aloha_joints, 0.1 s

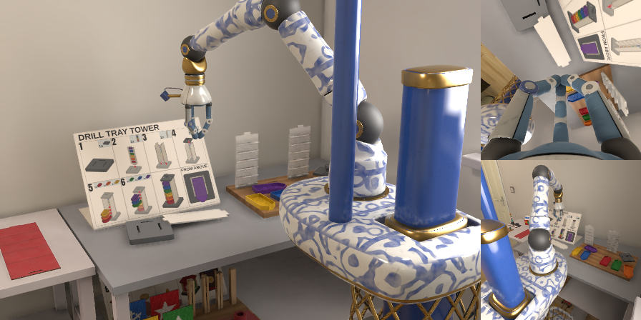R joints -32 33 -12 84 7 64 80, 532 211 269, 0 0 -100, 49 -87 0, 0, tips 0 -8 147, 6 4 148, -6 4 147. Torso joints 585. Base. Camera -950 909 688, 83 -47 -29, -50 -87 -2
[-0.558, 0.570, -0.203, 1.464, 0.123, 1.119, 1.394, 0.00, 0.000, -0.008, 0.147, 0.006, 0.004, 0.148, -0.006, 0.004, 0.147, 0.585, 0.000, 0.000, 0.000]

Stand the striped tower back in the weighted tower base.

[-0.558, 0.570, -0.203, 1.464, 0.123, 1.119, 1.394, 0.13, 0.000, 0.021, 0.123, 0.014, 0.008, 0.148, -0.014, 0.008, 0.147, 0.585, 0.000, 0.000, 0.000]
